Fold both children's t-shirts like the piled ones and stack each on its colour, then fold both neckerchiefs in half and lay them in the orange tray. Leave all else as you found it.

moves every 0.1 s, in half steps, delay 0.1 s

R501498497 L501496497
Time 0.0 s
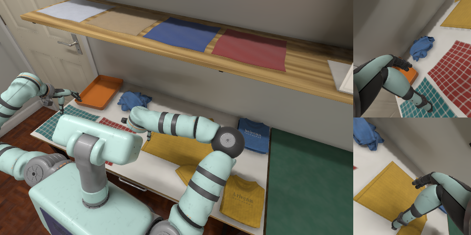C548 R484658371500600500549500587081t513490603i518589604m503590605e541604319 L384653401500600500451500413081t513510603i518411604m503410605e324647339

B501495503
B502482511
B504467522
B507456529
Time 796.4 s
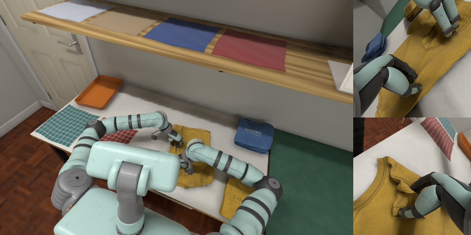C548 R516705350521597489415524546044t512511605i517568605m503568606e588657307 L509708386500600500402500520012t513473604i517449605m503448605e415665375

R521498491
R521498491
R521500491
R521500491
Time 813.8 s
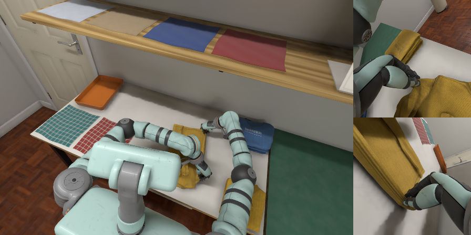C548 R551703407504597524403499522000t513531605i518543606m503542606e571662321 L537698336497600502413496550000t513464605i519455606m503462605e451658372

R489492498 L478494503500484500500
R489494498 L478496503499484498500
R487496499 L478496503499484498500
R487498499499500498500 L478498503500484500500
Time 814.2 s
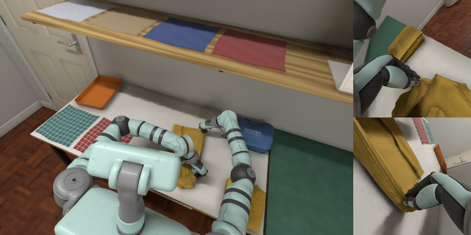C548 R548702407506597524403500522000t513531605i518543606m503542606e570662321 L533697337498600502408497539000t513463605i519454607m503462605e445656374

R489498498 L478500503500484500500
R489498498 L479500501500484500500
R490498499 L479502501500484500500
R490500499499500498500 L479502501499484498500
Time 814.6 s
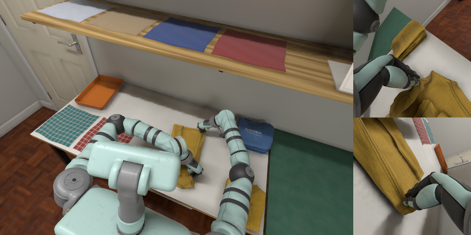C548 R546703407506597524403501522000t513531605i518543606m503542606e569662322 L528697338498600501404498527000t513463605i519454607m503462604e441655376

R489500498 L481504503499484498500
R491500497 L482506502500484500500
R492502498 L484508501500484500500
R492502498 L486506500500486500500
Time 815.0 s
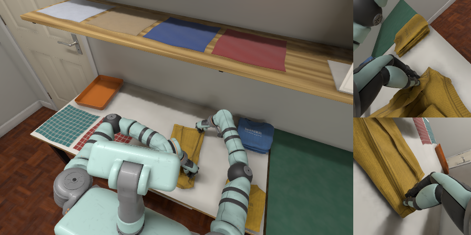C548 R544703408507597523403502522000t513531605i518543606m503542606e568662322 L524699339499600500401499514000t513463605i519454607m503462604e436656377

L490502499500490500500
hold
L499498498
hold
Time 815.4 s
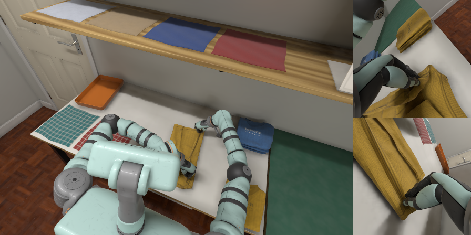C548 R543704408507597523403502522000t513531605i518543606m503542606e567662323 L522700339499600500400499507000t513463605i519454607m503462605e435656377

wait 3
R499496496e498492504
Re498492504 Le500496500
hold
hold
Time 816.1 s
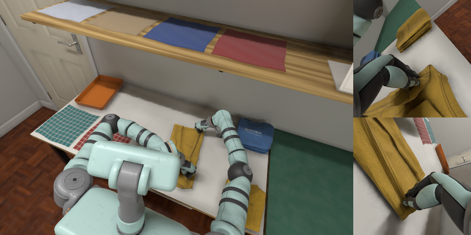C548 R543704408507597523403502522000t513531605i518543606m503542606e568661323 L522700339499600500400499507000t513463605i519454607m503462605e435655377

hold
R493498497501500497500 L496502498500496500500
R489500498499500496500 L492506498499494498500
R487500499 L490506499501492497500
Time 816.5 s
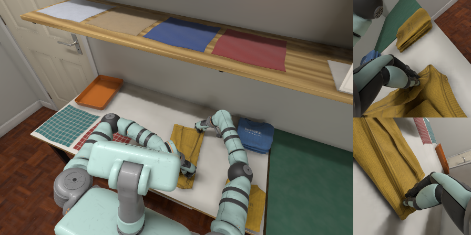C548 R543704408508597523403503522000t513531605i518543606m503542606e567661323 L522701339499600500400499505000t513463605i519454607m503462605e434656377

R487500499499500498500 L492506498501492497500
R487502499 L492508498
R487504499 L492510498
R487506499 L493510500
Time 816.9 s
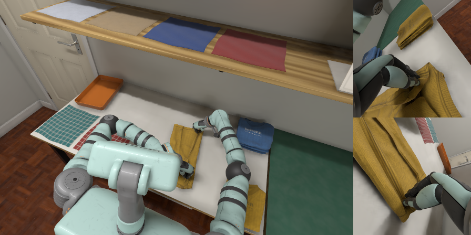C548 R540705409509597522403504522000t513531605i518543606m503542606e565662324 L520703340500600500400500501000t513463605i519454607m503462605e432658377

R489506498 L493510500
hold
hold
hold
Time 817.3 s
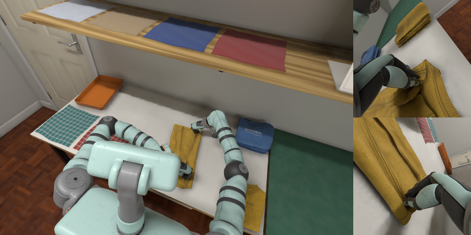C548 R539707409509597522403504522000t513531605i518543606m503542606e565662324 L519705340500600500400500501000t513463605i519454607m503462605e431660377

hold
hold
hold
L499498496
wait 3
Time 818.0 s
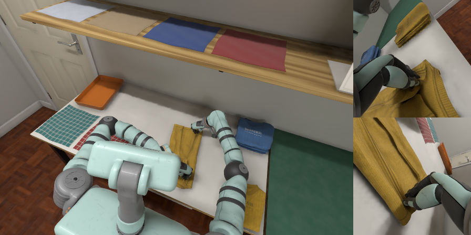C548 R539707409509597522403504522000t513531605i518543606m503542606e565662324 L519705339500600500400500501000t513463605i519454607m503462605e431660377

R496496498t505541475i496473484m501485491 L497496499t505461474
R492496498t503530485i498483491m501493495 L494496499t503473485i497520490m501503496
R489496498t500504497i499504499m500510500 L493498497t500500497i499499498m500487501
R491498497t499485500i500519500m499518500 L493498497t499520500i499485499m500477501
R492498498t499481500i500520500m499521500 L492498498t498525500i499482499m499479501
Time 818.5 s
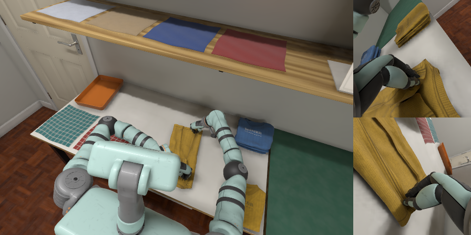C548 R537707409509597522403504522002t513532604i517545605m504547606e564662324 L518705339500600500400500501000t515463604i519451606m504456604e430660377

R492498498t500482500i500518499m499515499 L492498498t498524500i499484498m499480500
R490496499t500492499i500507499m500506499 L492496498t500510500i499494499m500492500
R489496498t500498500i500502500 L492496498t500502500
R491498497 L492498498m500501500
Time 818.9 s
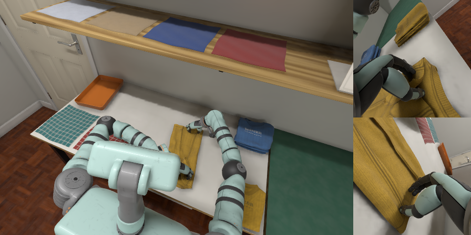C548 R535707410509597522403504522038t513514604i518564605m503564605e563662325 L516705340500600500400500501039t512487604i518435605m503435605e429660377

R491498497 L492498498i500501500
R487496499 L493496497
R486496500 L494492499
R484496498 L496490498
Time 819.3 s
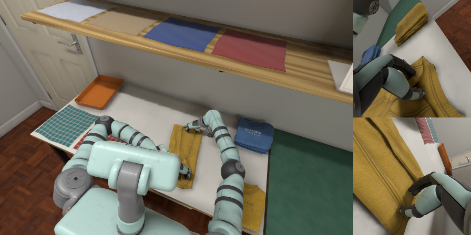C548 R533707410509597522403504522038t513514605i518564605m503564605e561662326 L515705340500600500400500501038t513486604i517435605m503435605e427659377

R484496498 L498488497
R486496500 L499486498
R484494498 L499484498
R484486498 L499480498
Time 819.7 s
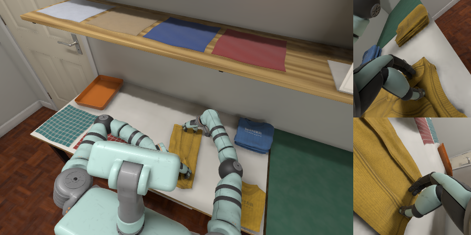C548 R530707411509597522403504522038t513514605i518564605m504564605e559662326 L514703340500600500400500501037t513486604i517436605m503435605e427658377

R487476499 L499476498
R492466498 L499472498
R495458496 L499468496
R498454497 L501466497
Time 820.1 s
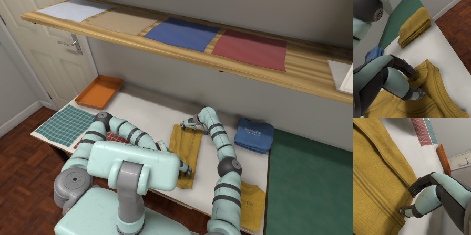C548 R527702411509597522403504522038t513514605i518564605m504564605e559659327 L514697340500600500400500501037t513486604i517436605m503435605e427653378

R499454496 L501468497
R499472496 L501480497
hold
L499498498
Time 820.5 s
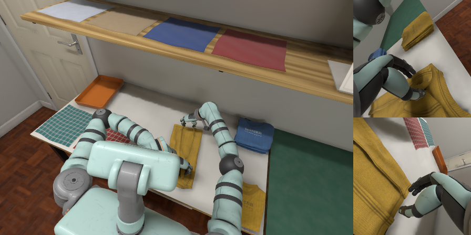C548 R527695411509597522403504522038t513514605i518564605m504564605e559656328 L514692340500600500400500501037t513486604i517436605m503435605e427649378

R499496496
hold
R502496492500502500500t500499500i500501500m500501500 L499496498500498500500t500501500i500499500
R514492477499514503500 L492496505500488500500
R526488459497524507500 L485494514500480500500
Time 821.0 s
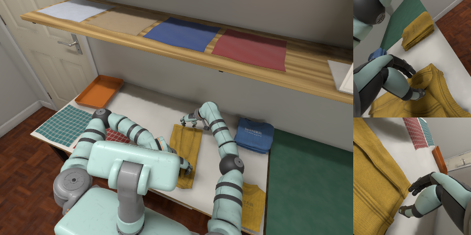C548 R527695411509597522403504523038t513514605i518564605m503564605e560656327 L514692340500600500400500501038t513486604i517436605m503435605e427649378

R532490450495528508500e575506458 L484494515501476502500
R534490449495530508500 L484494515501474502500
R532488450494530509500 L482492516500476500500
R532488450494530509500 L482492516500476500500
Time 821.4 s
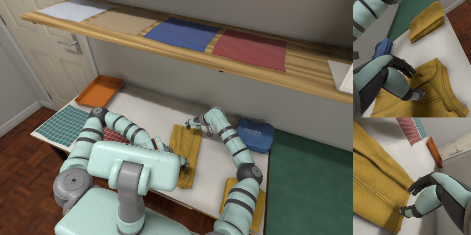C548 R533693402509598518409500543039t512513605i518565605m503565605e576657318 L511692343500600500401500483038t513486604i517435605m503435605e424647378

R530490451495530508500 L482494516500474500500
R530490451495530508500 L482494516502474499500
R532488450494530509500 L482492516503474501500
R528490451494530509500 L482494516501476502500
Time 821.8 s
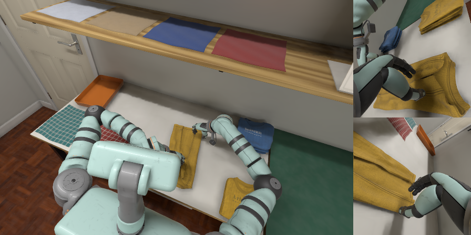C548 R541691391506599513422497563039t512513605i518565605m503565605e589656307 L507691348501600500407501464039t513486604i517435605m503435605e420644378

R508494450494530506500 L486498519500476500500
R485500448495530503500 L489502519500474500500
R474502445495530503500 L489502519500472500500
R473502444496528505500 L490502518500472500500
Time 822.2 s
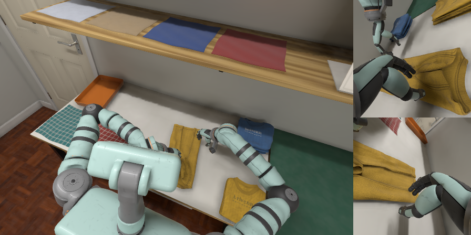C548 R543691380504600508439496579039t512513605i518565605m503565605e596653298 L504691352500600500416500447039t513486604i517435605m503435605e419642378

R476504444496530505500 L490504518500474500500
R476504444495530503500 L490504518501474502500
R474502445493530504500 L490502518501474502500
R474502445493530504500 L490502518500474500500
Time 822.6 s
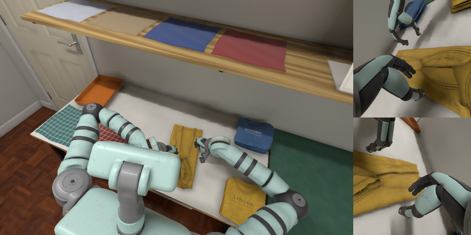C548 R537692367503600505459497591039t512513605i518565605m503565605e599651293 L501692357500600500429500430039t513486604i517435605m503435605e420640378

R474502445495530503500 L490502518500472500500
R476502449495528503500 L490502518502474499500
R484500468497518502500 L494500509502486499500
hold
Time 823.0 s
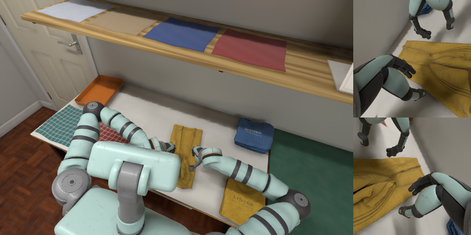C548 R532693355501600501481499598039t512513605i518565605m503565605e600648292 L500693361501600500445500417039t513486604i517435605m503435605e421639378

L499498498
hold
hold
R499496498 L499496498
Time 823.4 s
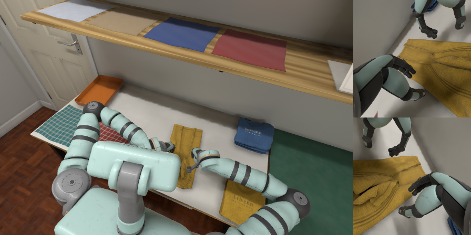C548 R531693354500600500484500599039t512513605i518565605m503565605e599648293 L499694362501600500446501416039t513486604i517435605m503435605e421639378

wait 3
B496499500
B484497500
B469495500
B458493500
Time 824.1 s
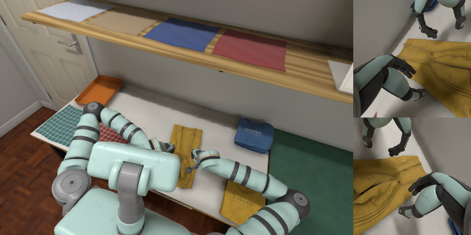C548 R531694352500600499484501599039t512513605i518565605m503565605e599648290 L499694360500600499446500416039t513486604i517435605m503435605e421638375

B455492500
R498496497 B462493500
B475496500
hold
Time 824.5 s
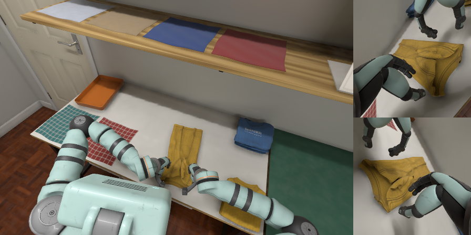C548 R526692330501600501484499599039t512513605i518565605m503565605e594648270 L494692337501600501446502416039t513486604i517435605m503435605e416639354

R502506513498500501500
hold
hold
hold
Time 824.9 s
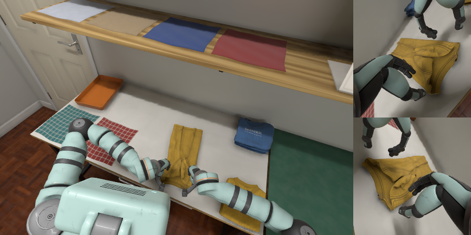C548 R526694333500600499484501599039t512513605i518565605m503565605e594649270 L494694340500600500446500416039t513486604i517435605m503435605e416639354

hold
hold
hold
hold
